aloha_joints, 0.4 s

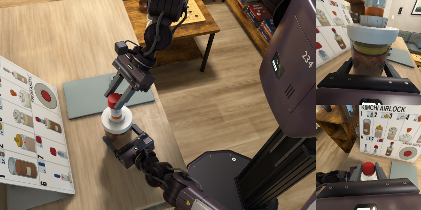R joints 97 49 -98 120 -50 -23 -57, 539 -61 249, 58 36 -73, 52 -86 -1, 38. L joints 33 32 -76 85 6 8 -137, 538 -63 59, 54 -82 -20, -83 -55 0, 85. Torso joints 801. Base. Camera 513 390 884, -12 -55 -83, -99 12 6
[0.579, 0.565, -1.324, 1.483, 0.104, 0.131, -2.386, 0.78, 1.701, 0.849, -1.715, 2.087, -0.865, -0.408, -0.996, 0.35, 0.801, 0.000, 0.000, 0.000]

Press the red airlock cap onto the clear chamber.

[0.578, 0.565, -1.324, 1.482, 0.104, 0.131, -2.385, 1.00, 1.703, 0.845, -1.715, 2.085, -0.874, -0.407, -0.993, 0.49, 0.801, 0.000, 0.000, 0.000]
